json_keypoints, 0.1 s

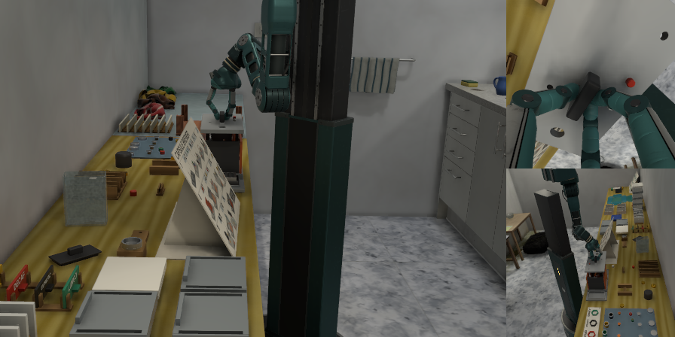R 9 -266 225, 1 -1 -100, -70 72 -1, 7, tips 0 -23 152, 6 3 150, -5 3 151. Base. Camera 1470 1143 620, -72 -63 -27, -66 75 3
{"arm": {"points": [7.9, -264.8, 345.2, 18.3, -275.6, 225.3, -0.9, -255.9, 225.0], "thumb": [0.0, -23.2, 152.3], "index": [5.7, 3.3, 149.5], "middle": [-5.4, 3.1, 151.2]}, "base": [0.0, 0.0, 0.000]}

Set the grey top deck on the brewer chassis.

{"arm": {"points": [7.2, -263.5, 337.1, 21.4, -277.8, 217.2, -5.8, -250.0, 217.0], "thumb": [0.0, 4.0, 137.8], "index": [-19.0, -11.2, 128.3], "middle": [21.6, -13.9, 128.2]}, "base": [-0.2, 0.0, 0.000]}
